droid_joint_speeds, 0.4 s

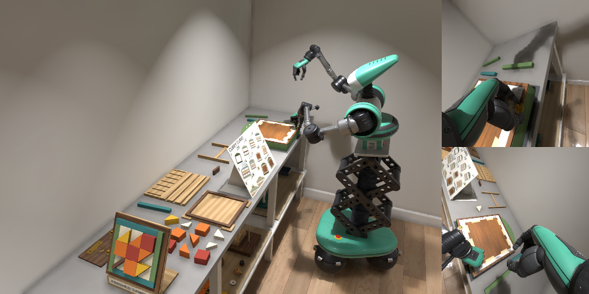R joints 98 46 -39 88 84 -104 4, 525 -233 412, -1 0 -100, 82 57 0, 14, tips 15 27 124, 15 67 126, 6 43 74, -10 41 66, -22 39 60. L joints 70 0 -70 83 41 -70 29, 492 -195 69, 1 -1 -100, -69 72 -1, 15, tips 15 -26 124, 15 -67 124, 6 -44 71, -10 -41 64, -22 -40 58. Torso joints 220. Base. Camera -30 2261 1089, 38 -82 -43, -91 -42 0

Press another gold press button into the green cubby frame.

[0.00, 0.00, 0.00, 0.01, 0.00, 0.00, 0.01, 0.85, 0.000, 0.000, 0.000, 0.000, 0.000, 0.000, 0.000, 0.000, 0.000, 0.000, 0.000, 0.000, 0.000, 0.000, 0.000, 0.02, 0.00, 0.02, 0.02, 0.01, -0.03, 0.00, 0.81, 0.000, 0.000, 0.000, -0.001, -0.001, 0.002, 0.000, -0.001, 0.007, 0.000, 0.000, 0.000, 0.000, 0.000, 0.000, 0.000, 0.000, 0.000, 0.000]
